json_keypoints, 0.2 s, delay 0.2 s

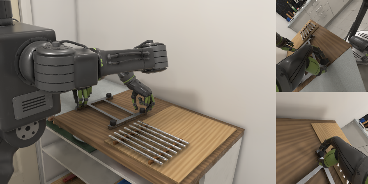R 539 -81 35, 0 0 -100, 56 -83 0, 34, tips 15 22 124, 24 71 126, 6 71 126, -10 40 66, -22 39 60. L 381 158 34, 0 0 -100, 19 98 0, 33, tips 15 -23 124, 24 -71 125, 6 -71 125, -10 -40 66, -22 -40 59. Base. Camera -285 -731 524, 72 59 -37, 65 -76 4
{"right": {"points": [539.2, -81.5, 154.7, 524.6, -59.2, 34.7, 554.4, -103.7, 34.8], "thumb": [15.2, 22.2, 124.3], "index": [23.8, 71.1, 125.5], "middle": [6.4, 70.5, 125.5], "ring": [-10.1, 40.1, 66.2], "little": [-21.5, 38.8, 59.9]}, "left": {"points": [381.0, 158.2, 153.6, 386.0, 183.7, 33.5, 376.0, 131.8, 33.7], "thumb": [15.4, -22.9, 124.1], "index": [24.3, -70.6, 124.7], "middle": [6.2, -70.8, 124.9], "ring": [-9.6, -40.4, 65.9], "little": [-21.7, -39.6, 59.2]}, "base": [0.0, 0.0, 0.000]}

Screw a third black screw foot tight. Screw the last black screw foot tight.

{"right": {"points": [539.4, -82.9, 153.9, 526.7, -63.6, 33.9, 552.3, -102.2, 33.9], "thumb": [15.2, 27.2, 124.3], "index": [23.8, 65.0, 125.5], "middle": [6.4, 64.5, 125.5], "ring": [-10.1, 40.1, 65.9], "little": [-21.3, 38.8, 60.0]}, "left": {"points": [381.1, 157.4, 153.6, 385.7, 179.4, 33.4, 377.5, 133.6, 33.7], "thumb": [15.4, -27.9, 124.0], "index": [23.4, -66.6, 124.7], "middle": [6.2, -65.8, 124.9], "ring": [-9.6, -40.0, 65.4], "little": [-21.6, -39.5, 59.3]}, "base": [0.1, 0.0, 0.000]}
